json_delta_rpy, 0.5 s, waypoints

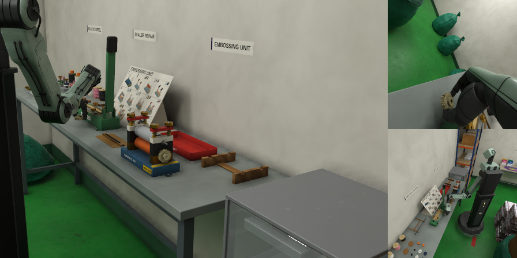R -199 591 55, -4 37 -93, -100 1 4, 22, tips 19 26 149, 21 82 150, 8 52 78, -14 50 70. Base. Camera 1108 -935 534, -40 88 -26, 90 43 3

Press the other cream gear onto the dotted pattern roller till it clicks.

{"arm": {"position": {"x": 69.8, "y": -71.7, "z": 32.2}, "rotation": {"roll": -6.9, "pitch": 10.5, "yaw": -9.3}, "grip": 0.07, "thumb": {"thumb_x": 1.0, "thumb_y": 18.2, "thumb_z": -3.4}, "index": {"index_x": 1.8, "index_y": -17.7, "index_z": -4.3}, "middle": {"middle_x": 0.0, "middle_y": 1.1, "middle_z": -2.1}, "ring": {"ring_x": 0.0, "ring_y": 0.8, "ring_z": -2.1}}, "base": {"forward": 0.1, "left": 0.0, "turn_left": 0.0}}
